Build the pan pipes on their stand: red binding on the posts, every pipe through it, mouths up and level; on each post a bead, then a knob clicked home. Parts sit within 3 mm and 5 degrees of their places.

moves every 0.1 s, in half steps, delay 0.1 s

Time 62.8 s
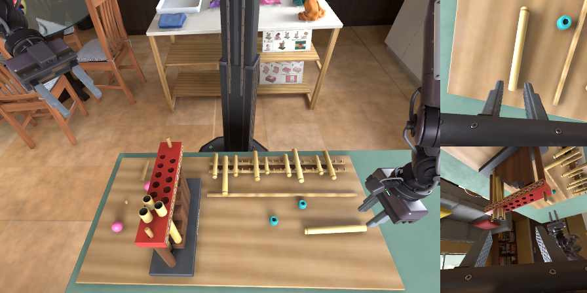C549 R422576349561565454559500580064e372509457 L583647316482598498494500600029e586531377

L504522505
L500508504
L500500504499498498500
hold
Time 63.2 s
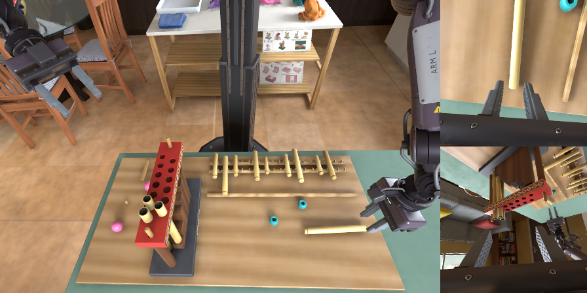C549 R422576350561564454559500580064e372509457 L585652316482598500497500600029e584534377

hold
hold
hold
L497496503
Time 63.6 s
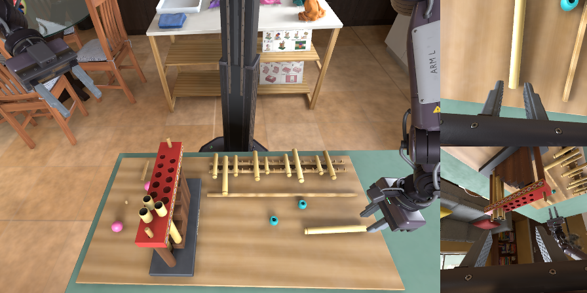C549 R422576350561564454559500580064e372509457 L585652316482598500497500600029e584534377

L495496504
L495496504
hold
hold
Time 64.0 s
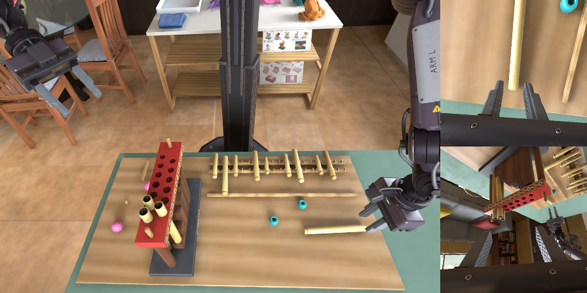C549 R422576350561564454559500580064e372509457 L584651316482598499496500600029e584534377

L500512504
L501526506
L500538504
L499540503
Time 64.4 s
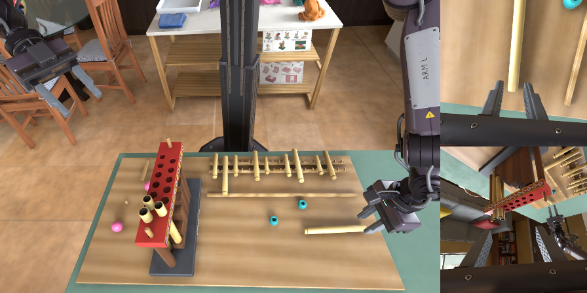C549 R422576350561564454559500580064e372509457 L585657316482598500496500600029e580539377

L497530503
L498516505
L498506505
hold
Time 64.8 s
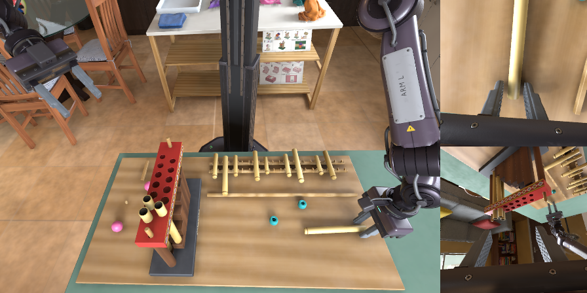C549 R422576350561564454559500580064e372509457 L584662316482598500497500600029e575546378

hold
L501496506499500498471
L500496504
hold
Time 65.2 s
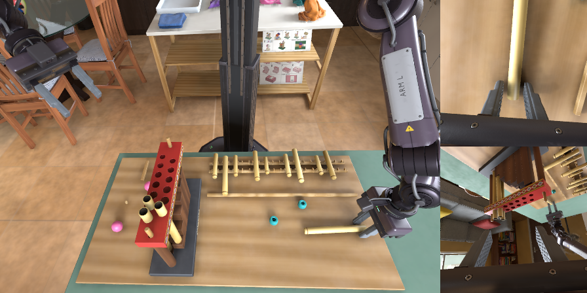C549 R422576350561564454559500580064e372509457 L585662316483599499497500600029e576546378

hold
hold
hold
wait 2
L500484504
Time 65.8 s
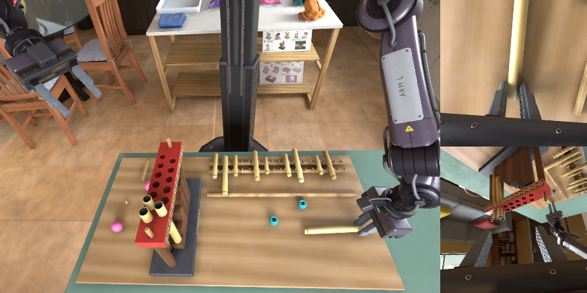C549 R422576350561564454559500580064e372509457 L584662316483599499497500600016e576546378

L499466503500498500500
L492430501499490503500
L480400504498478505500
L459388505498458512500
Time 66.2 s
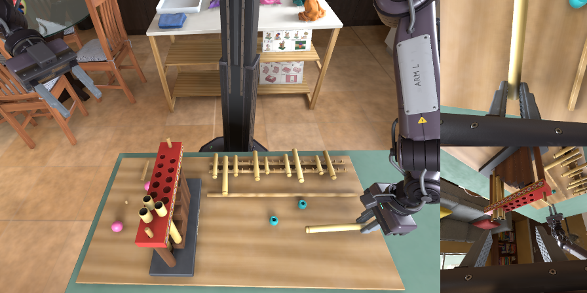C549 R422576349561564454559500580064e372509457 L583652315482598497491501600016e588531379

L439390504499438518500
L431398501501426523500
L426410501503422527500
L421418499504422531500
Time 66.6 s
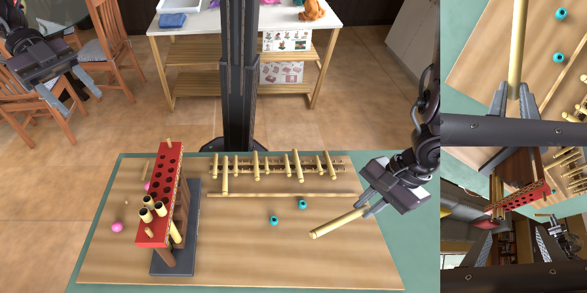C549 R422576350561564454559500580064e372509457 L571629316472595486445497584016e604521390

L417420499506424534500
L412420498509426535500
L409420500510428539500
L404422500512428543500
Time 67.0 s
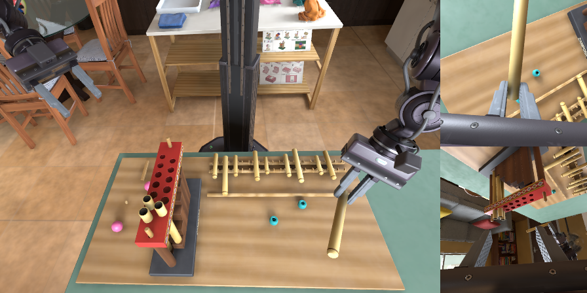C549 R422576350561564454559500580064e372509457 L552612315461587471412474540016e610518398

L402424500514430544500
L398426500518434547500
L397426498519436550500
L395430499520436552500e490498481
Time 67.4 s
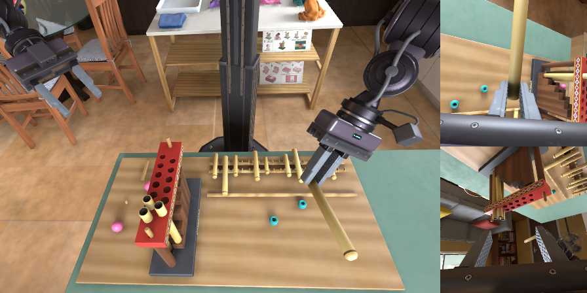C549 R422576350561564454559500580064e372509457 L530595314451576458419442489016e610518398

L397434498521440554500
L397434498523444558500
L400438501523446560500
L402442500524448561500
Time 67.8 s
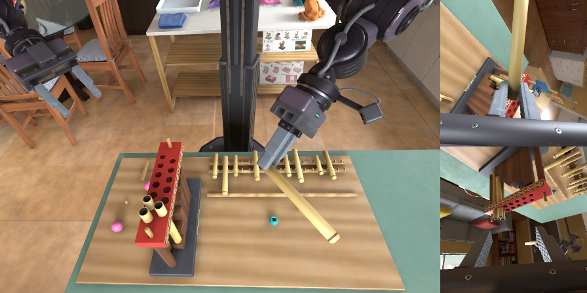C549 R422576350561564454559500580064e372509457 L507581313444562446463422450016e607519393

L406446499527452564500
L410452499528456566500
L415456499528460566500e458524462
L420462501529464568500e457530466
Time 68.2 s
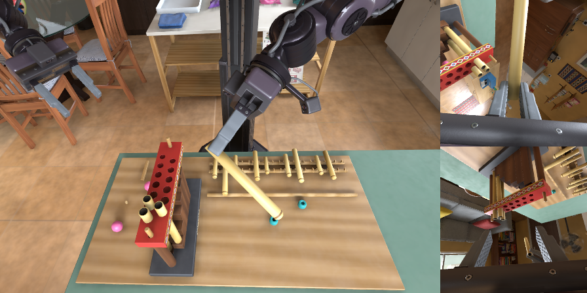C549 R422576350561564454559500580064e372509457 L487570313439546436522431431016e599523385

L426466501528466571500e454538469
L431472501529470573500e451544473
L435478500528476571500e448546474
L445490499523482560500
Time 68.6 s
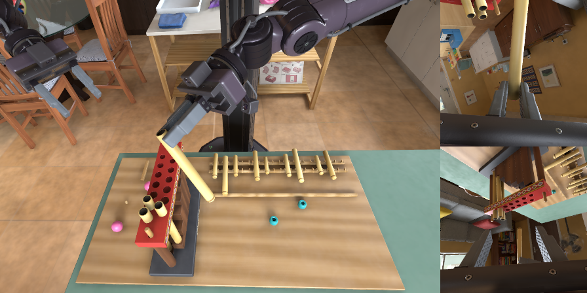C549 R422576350561564454559500580064e372509457 L470563312436527428566473430016e589532379

L460502502518488542500
L479506502509494522500
L494508502501498508500
L503506503
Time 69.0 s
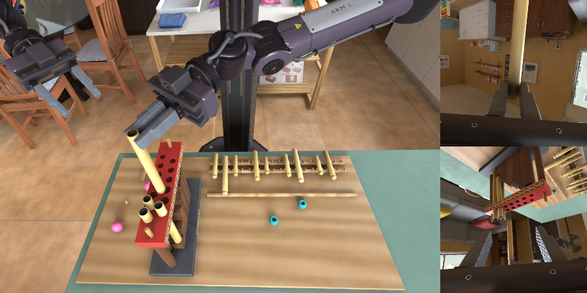C549 R422576350561564454559500580064e372509457 L462563312436518426575499434016e584538378

hold
hold
hold
hold
L501498502
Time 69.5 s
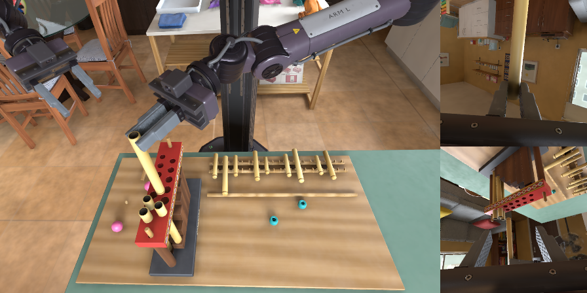C549 R422576350561564454559500580064e372509457 L463564312435517426576500434016e583539378

hold
L503500501
hold
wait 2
L503510501501500502500
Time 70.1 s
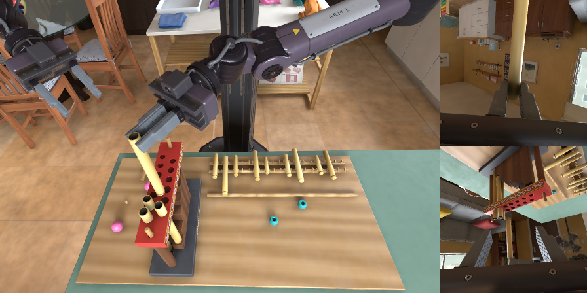C549 R422576350561564454559500580064e372509457 L463565312435517426576500434016e583539378

L503524501
L502530504
L501528502
L501528502
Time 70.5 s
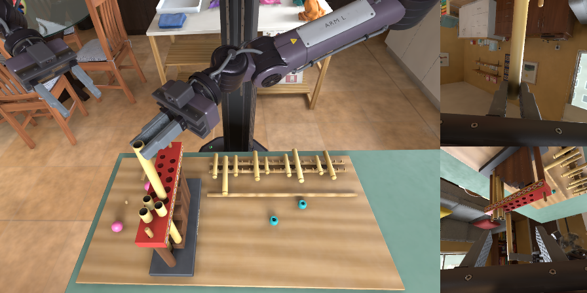C549 R422576350561564454559500580064e372509457 L463570311435517426575500434016e583541379

L502528504
L502538504e487512499
L502556504e480518500
L501576502e473530503
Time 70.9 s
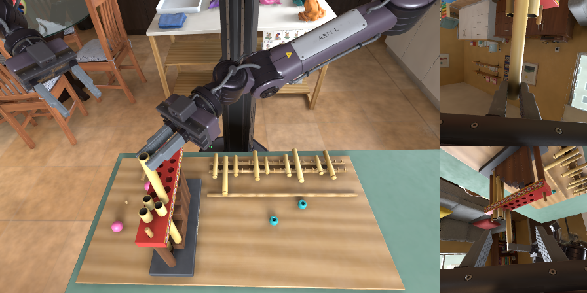C549 R422576350561564454559500580064e372509457 L463580312435517426575500434016e580544379

L503590501e467538505
L502594504e466540508
L502588504e465540509
L502566504
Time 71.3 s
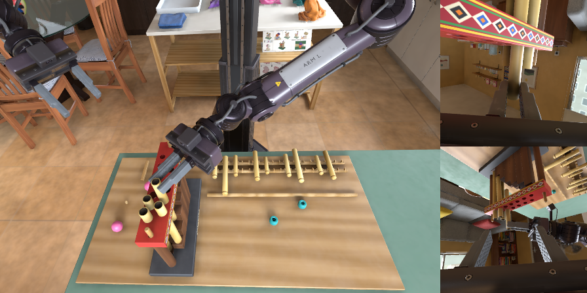C549 R422576350561564454559500580064e372509457 L463600312435517426575500434016e573553381

L502542504
L502520504
hold
hold
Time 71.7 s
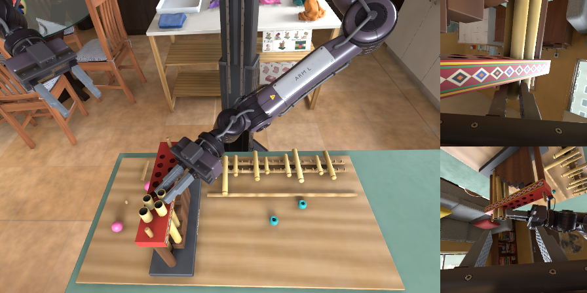C549 R422576350561564454559500580064e372509457 L463606312435517426575500434016e571556382

L503500501500500500510
L503500501500500500507
hold
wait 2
L501496502
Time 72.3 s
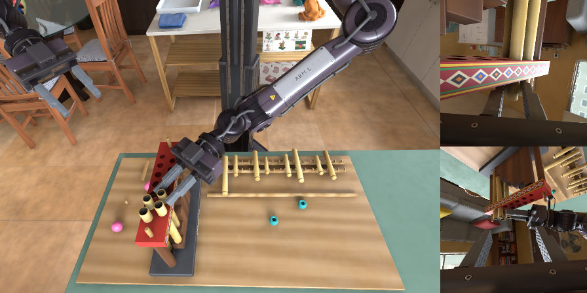C549 R422576350561564454559500580064e372509457 L463606312435517426576500434023e571556382

R511504506500502500464 L502490506
R527516512501506502500 L506480508
R555536522506516504500 L513466514
R586556533511532506500 L519450518
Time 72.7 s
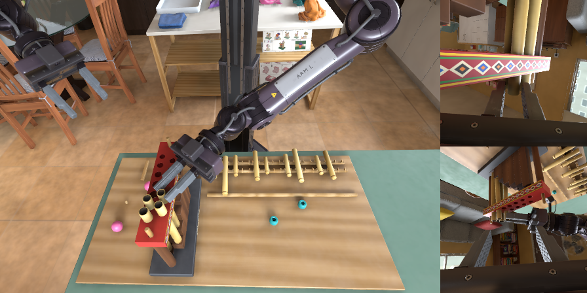C549 R428580352558566452564499577062e371511457 L464603313435517426576500435023e574554382

R602566539512538508500 L534434524505510491500
R604568540511538506500 L558418534514530477500e603394502
R603568538509536505500e522530445 L580420540519546464500
R599568538506534504500 L600442540523558457500
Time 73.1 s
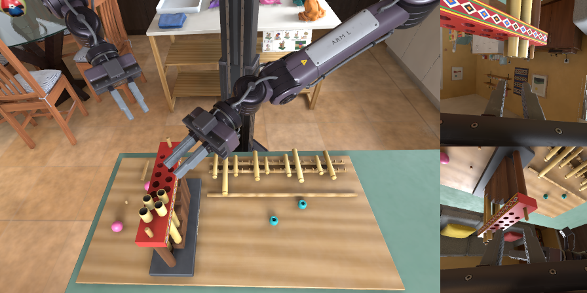C549 R450595360540573444583497555028e374518450 L475587320426533441561495421023e594535384

R594570536504534505500 L608460539525562457500
R592578537504534505500 L604468536525560461500
R592584537503534503500e575572420 L589474530522550469500
R589588536502536504500 L561478522514530483500
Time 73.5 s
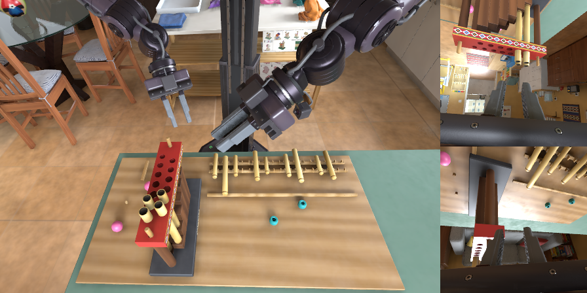C549 R469610367525576440594498535028e382528438 L495580326423559478526497403023e604521390

R586592533502538504500 L535484516506514493500
R580598533501538502500e609600464 L515490511
R567602530499534503500e607582476
R544598521497524503500e591558485
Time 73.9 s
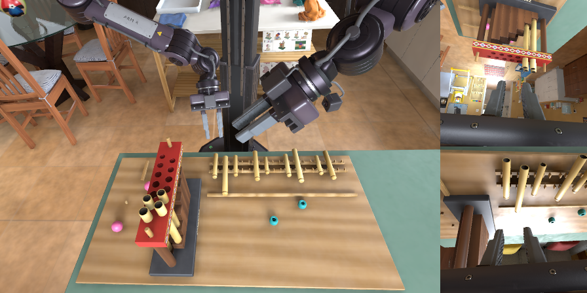C549 R490635374503577436600500505028e409553425 L502577329424564488516500401023e606518392

R523586512498514501500e569536492
R507558506
R499530503
R496510502500500500500
